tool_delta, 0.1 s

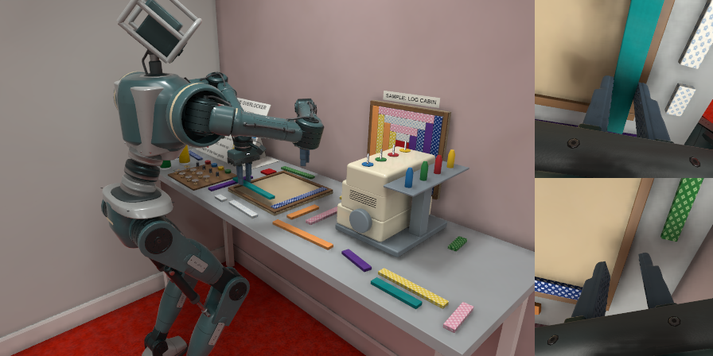R 129 514 1482, 1 100 0, 37 0 93, 32. L -99 549 1390, -1 100 1, -79 -1 -61, 23. Base. Camera 610, -1 36 93, 100 3 0

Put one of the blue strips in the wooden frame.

R500500500500500500500 L502498515500498499477 B500500500
